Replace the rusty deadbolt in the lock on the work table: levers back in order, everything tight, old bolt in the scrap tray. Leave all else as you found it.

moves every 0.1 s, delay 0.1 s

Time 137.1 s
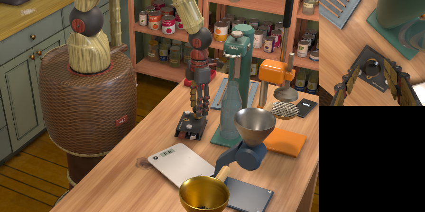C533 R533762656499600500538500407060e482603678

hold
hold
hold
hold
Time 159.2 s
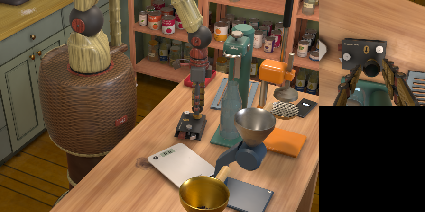C533 R533760656500600500534500594051e479604678

R498499500500558500500
R498498500501558500500
R499499500501558500500
R499498500500558499500
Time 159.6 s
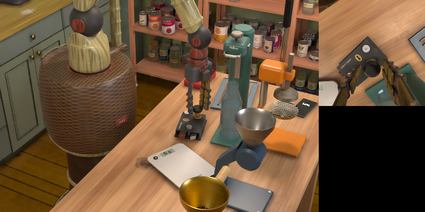C533 R533761656500600500592500540051e480604678

R499499500500558500500
R498498500500558500500
R499499500500558500500
R499499500500558499500
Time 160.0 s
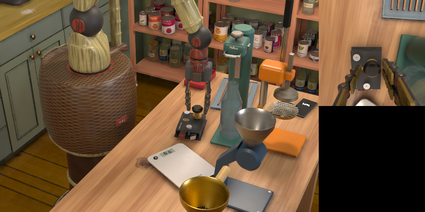C533 R533761656499600500592500460051e480604678

R499499500500558499500
R498498500500552499500
R498498500500531500500
R498498500500511500500
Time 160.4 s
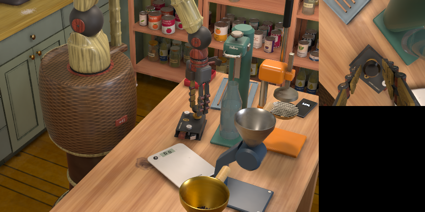C533 R533761656500600500539500408051e479604678

R499499500
R499499500500500500485
hold
R499498500
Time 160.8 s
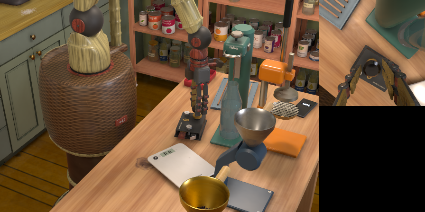C533 R533761656499600500536500407051e480604678

hold
hold
hold
hold
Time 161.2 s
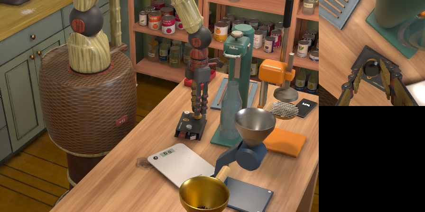C533 R533761656499600500536500407040e480604678

hold
R499498500500493499500
R499498500500473500500
R499498500500453500500
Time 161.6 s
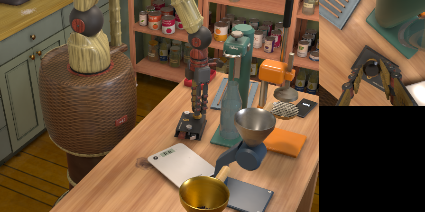C533 R533761656500600500543500410040e480604678

R499498500500443500500
R499498500500442500500
R499498500500442500500
R499498500500442500500
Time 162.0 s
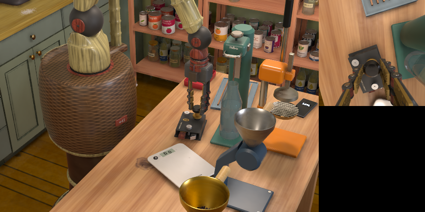C533 R533761656500600500594500466040e480604678

R499498500500442500500
R499498501500442500500
R498498501499442500500
R498498501499442500500
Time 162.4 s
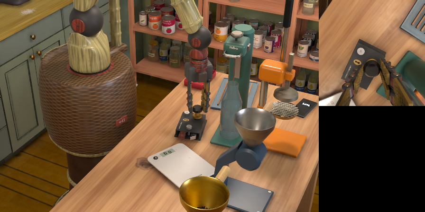C533 R533761656500600500589500545040e479604678

R498498500500442500500
R498498500500442501500
R498498500499441501500
R498498500499441500500
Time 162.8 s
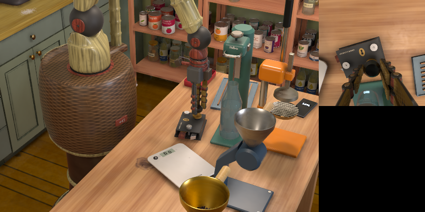C533 R533761656500600501528499596040e479604678

R498498500499442500500
R498498500499442500500
R498498500499442500500
R498498499499442500500
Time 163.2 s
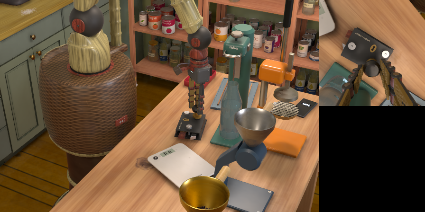C533 R533761656500600501449499586040e479604678

R498498499499442500500
R499497499499441500500
R499497500499441499500
R499496500499442499500
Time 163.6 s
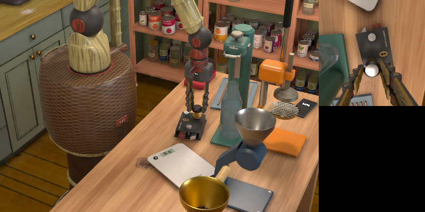C533 R533761656499600501402499521040e480604678

R499496500499442499500
R499495500499449499500
R499495500499469499500
hold
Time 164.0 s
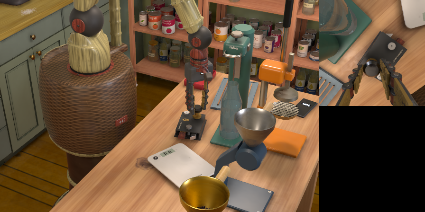C533 R533761656499600500414499449040e479604679

hold
R498498500500500500500
hold
hold
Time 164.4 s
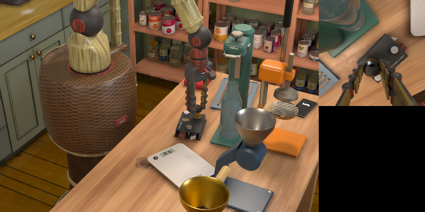C533 R533761656499600500416499445040e479604679

hold
hold
R498498500500500500511
hold
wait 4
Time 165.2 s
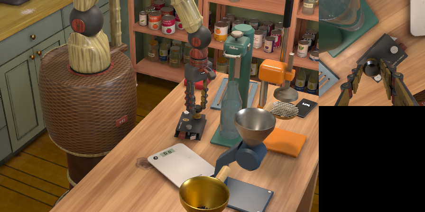C533 R533761656499600500416499445050e479604679

hold
hold
R499498500500512499500
R500497500500534499500
R499496499500551499500
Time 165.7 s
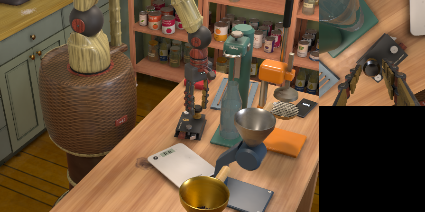C533 R533761656500600500411500455051e479604679

R499497499501558500500
R499498500501558500500
R499499500500558500500
R499499500500558500500
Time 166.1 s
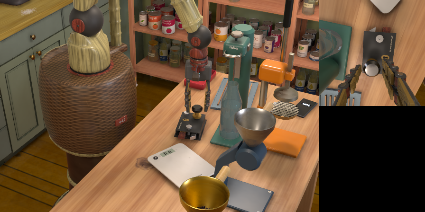C533 R533760656500600500406500533051e479604679

R498499500500558500500
R498498500500558499500
R498498500500558499500
R499498500501558499500
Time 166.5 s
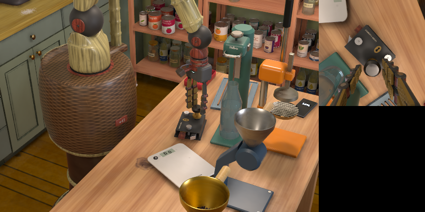C533 R533760656500600500460500591051e479604679

R499499500501558500500
R499499500501558500500
R499499500500558500500
R498499500500558500500
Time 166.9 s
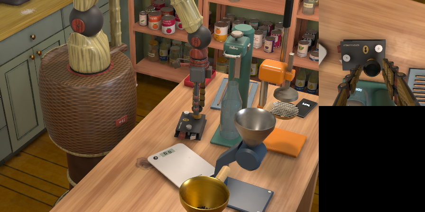C533 R533760656500600500539500592051e479604679

R498499500500558500500
R498498500500558499500
R499498500500558499500
R499499501501558500500
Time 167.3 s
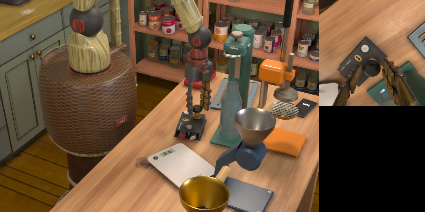C533 R533760656500600500594500534051e479604679

R499499500501558500500
R499499500500559500500
R498498500500559499500
R498498500500558499500
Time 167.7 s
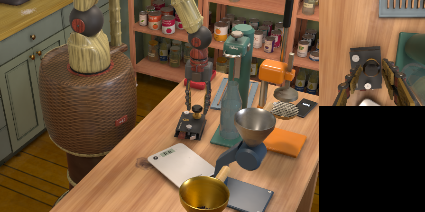C533 R533761656499600500589500454051e479604679

R498498500500558499500
R499499500500546500500
R499499500500524500500
hold
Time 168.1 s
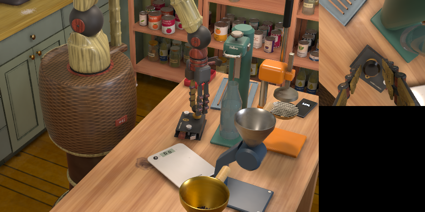C533 R533761656500600500538500407051e479604679

hold
R498498500500499500485
hold
hold
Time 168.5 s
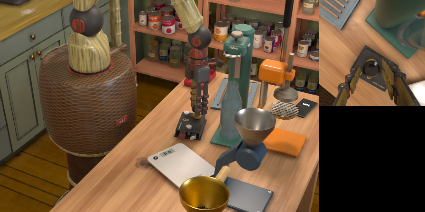C533 R533761656500600500536500407051e479604679

hold
hold
hold
hold
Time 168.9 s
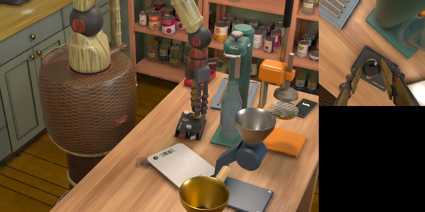C533 R533761656500600500536500407041e479604679

R499499500
hold
hold
R499499500500488500500
R499499500500466500500
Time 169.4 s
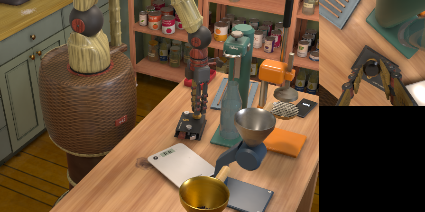C533 R533761656499600500541500409040e479604679

R499499500500449500500
R499499500500443500500
R499499500500442500500
R499499500500442500500
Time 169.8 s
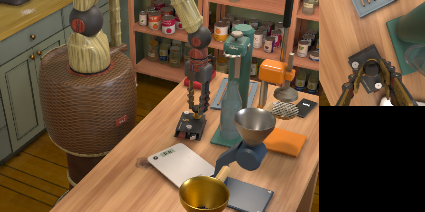C533 R533761656500600500593500462040e479604679

R499499500500442500500
R499499500500442500500
R499499500499442500500
R499499500499442500500
